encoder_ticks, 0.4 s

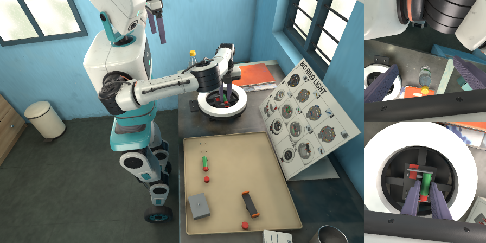R joints 100 6 -108 79 -77 76 -22, 476 13 68, 0 0 -100, 100 4 0, 23. L joints 133 59 -69 132 -31 111 -69, 184 223 342, 0 0 -100, -35 93 0, 128. Torso joints 405. Base. Camera 294 -822 789, -4 70 -71, 99 -6 -11
3183,2116,823,2949,1169,2911,1793,23,3559,2714,1267,3549,1701,3315,1264,128,405,0,0,2048

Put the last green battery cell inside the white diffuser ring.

3191,2117,828,2951,1174,2918,1793,21,3559,2714,1267,3550,1701,3315,1265,128,405,0,0,2048
